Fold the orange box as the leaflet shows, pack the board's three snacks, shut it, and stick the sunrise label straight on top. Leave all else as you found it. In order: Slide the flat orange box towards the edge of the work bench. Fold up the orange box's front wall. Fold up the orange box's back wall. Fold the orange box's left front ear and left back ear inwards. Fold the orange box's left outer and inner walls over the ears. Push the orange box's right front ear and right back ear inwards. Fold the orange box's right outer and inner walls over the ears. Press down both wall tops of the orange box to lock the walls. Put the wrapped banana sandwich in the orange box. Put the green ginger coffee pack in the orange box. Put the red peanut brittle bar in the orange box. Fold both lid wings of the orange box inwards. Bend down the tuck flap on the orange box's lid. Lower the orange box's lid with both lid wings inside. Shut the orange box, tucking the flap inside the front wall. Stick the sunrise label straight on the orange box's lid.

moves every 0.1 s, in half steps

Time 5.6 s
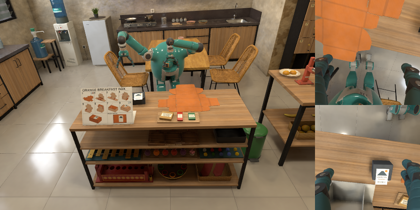C533 R413676697500600500599500514126t500425646i512574647m488574647e407626771 L518688705500600500401500485126t500575645i512426647m488426647e586652727

B500498500
B499496500
B498494501
B498492501
B498490501
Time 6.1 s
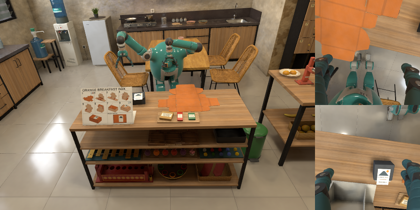C533 R410676697500600500599500514126t500425646i512574647m488574647e405626771 L516688706500600500401500485126t500575645i512426647m488426647e583652728

B497488501
B497486501
B496484502
B496482502
B495480502
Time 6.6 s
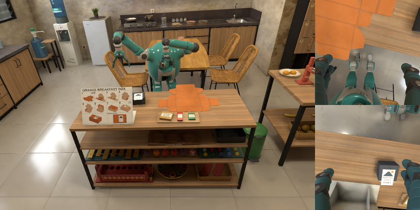C533 R403676697500600500599500515126t500425646i512574647m488574647e397626771 L509688706500600500401500484126t500575645i512426647m488426647e575652729

B495479502
B495477502
B494475502
B493474503
B493472503
